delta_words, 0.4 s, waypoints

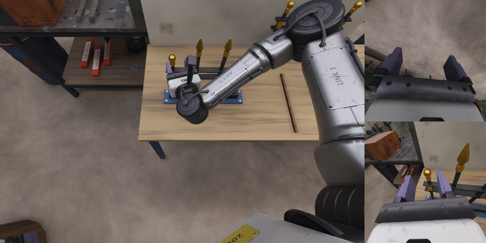R -15 458 374, -26 14 96, 97 0 26, 50. L -471 576 -162, 0 100 0, 87 0 50, 94. Base. Head -30 69. Camera 814, 0 93 37, 100 0 0

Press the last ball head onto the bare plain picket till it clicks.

R right 4 up 13 near 14 cw 1 L down 1 B500500500
